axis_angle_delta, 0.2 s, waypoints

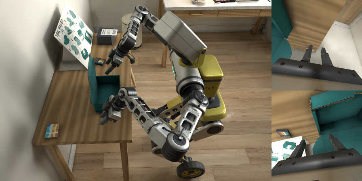R 466 -127 125, 61 1 -79, 0 100 1, 79. L 480 235 119, 59 0 -81, -1 100 -1, 30. Base. Camera 357 860 985, -4 -68 -73, -100 6 0

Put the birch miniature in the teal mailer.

right position: -1.1 -3.5 1.6; rotation: 0.02 0.95 -0.31 3.1; gripper: 8.9
left position: 4.5 1.2 -0.7; rotation: 0.36 0.82 0.44 1.2
base: 0.0 0.0 0.0
